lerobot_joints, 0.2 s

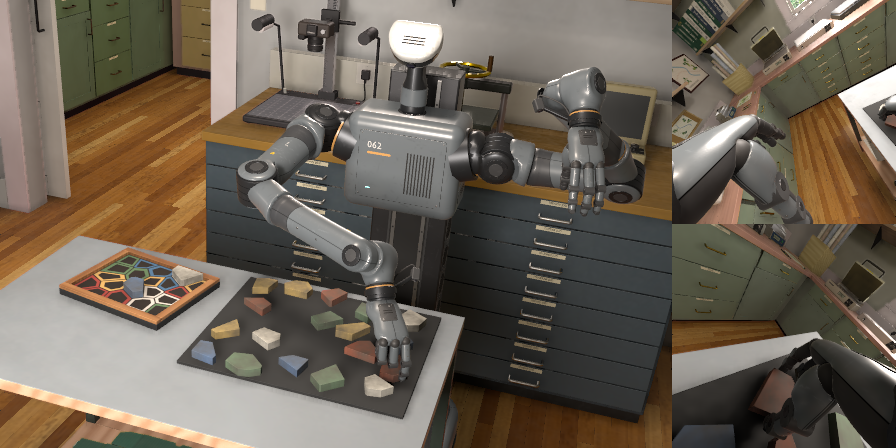R joints 74 29 -73 81 -125 54 -138, 569 117 29, 1 1 -100, 85 53 1, 40, tips 17 7 124, 27 83 125, 6 44 75, -13 40 67. L joints -13 84 64 134 91 -108 48, 370 401 384, 0 0 -100, -96 -29 0, 96, tips 17 13 122, 29 -106 123, 6 -107 125, -18 -107 121. Torso joints 606. Base. Camera 1947 373 990, -87 -25 -42, -30 95 6
{"right_j1.pos": 74.0, "right_j2.pos": 29.4, "right_j3.pos": -73.4, "right_j4.pos": 80.6, "right_j5.pos": -124.6, "right_j6.pos": 53.7, "right_j7.pos": -138.0, "right_grip.pos": 41, "right_thumb_x.pos": 16.6, "right_thumb_y.pos": 7.1, "right_thumb_z.pos": 123.7, "right_index_x.pos": 26.8, "right_index_y.pos": 82.7, "right_index_z.pos": 125.1, "right_middle_x.pos": 5.6, "right_middle_y.pos": 43.9, "right_middle_z.pos": 74.9, "right_ring_x.pos": -13.1, "right_ring_y.pos": 40.3, "right_ring_z.pos": 67.1, "left_j1.pos": -13.4, "left_j2.pos": 83.5, "left_j3.pos": 63.7, "left_j4.pos": 134.0, "left_j5.pos": 91.1, "left_j6.pos": -108.0, "left_j7.pos": 48.4, "left_grip.pos": 100, "left_thumb_x.pos": 16.9, "left_thumb_y.pos": 12.7, "left_thumb_z.pos": 122.0, "left_index_x.pos": 29.1, "left_index_y.pos": -106.0, "left_index_z.pos": 123.5, "left_middle_x.pos": 5.6, "left_middle_y.pos": -106.9, "left_middle_z.pos": 124.6, "left_ring_x.pos": -18.0, "left_ring_y.pos": -107.0, "left_ring_z.pos": 121.0, "t1.pos": 606.3, "forward.pos": 0.0, "left.pos": 0.0, "turn_left.pos": 0.0}

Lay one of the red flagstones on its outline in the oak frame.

{"right_j1.pos": 74.0, "right_j2.pos": 29.4, "right_j3.pos": -73.4, "right_j4.pos": 80.6, "right_j5.pos": -124.6, "right_j6.pos": 53.7, "right_j7.pos": -138.0, "right_grip.pos": 25, "right_thumb_x.pos": 17.1, "right_thumb_y.pos": 12.6, "right_thumb_z.pos": 123.7, "right_index_x.pos": 26.3, "right_index_y.pos": 75.5, "right_index_z.pos": 124.1, "right_middle_x.pos": 5.6, "right_middle_y.pos": 43.9, "right_middle_z.pos": 71.9, "right_ring_x.pos": -13.1, "right_ring_y.pos": 40.3, "right_ring_z.pos": 64.1, "left_j1.pos": -13.4, "left_j2.pos": 83.5, "left_j3.pos": 63.7, "left_j4.pos": 134.0, "left_j5.pos": 91.1, "left_j6.pos": -108.0, "left_j7.pos": 48.5, "left_grip.pos": 100, "left_thumb_x.pos": 16.8, "left_thumb_y.pos": 12.6, "left_thumb_z.pos": 122.0, "left_index_x.pos": 29.1, "left_index_y.pos": -106.0, "left_index_z.pos": 123.5, "left_middle_x.pos": 5.6, "left_middle_y.pos": -106.9, "left_middle_z.pos": 124.6, "left_ring_x.pos": -18.0, "left_ring_y.pos": -107.0, "left_ring_z.pos": 121.0, "t1.pos": 606.3, "forward.pos": 0.0, "left.pos": 0.0, "turn_left.pos": 0.0}
